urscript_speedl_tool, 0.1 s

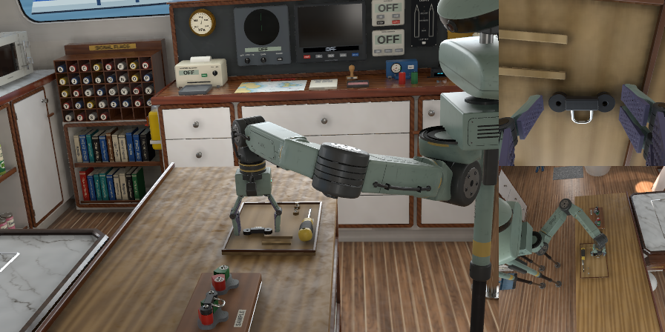R -27 660 1507, 0 100 -1, -100 0 8, 86. Base. Camera 685, -2 31 95, 100 7 0

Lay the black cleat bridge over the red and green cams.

speedl(in_tool([0.000, -0.001, 0.003, 0.00, 0.00, 0.00]), a=5)
rq_move(157)
set_base([0.000, 0.000, 0.00])
